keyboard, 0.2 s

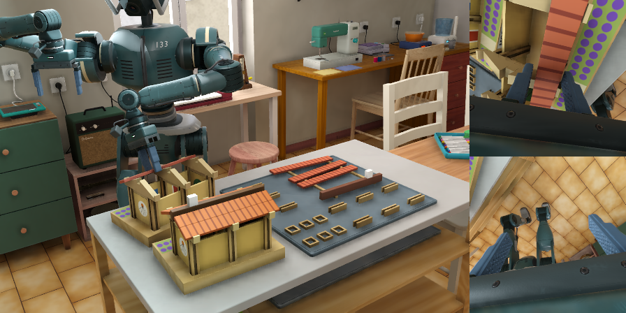R -548 362 1464, 0 100 0, -100 0 2, 110. L -258 563 1305, 28 91 -30, -62 41 67, 42. Base. Camera 718, -1 38 93, 100 4 0

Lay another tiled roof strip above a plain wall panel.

L> a3 r16 w5
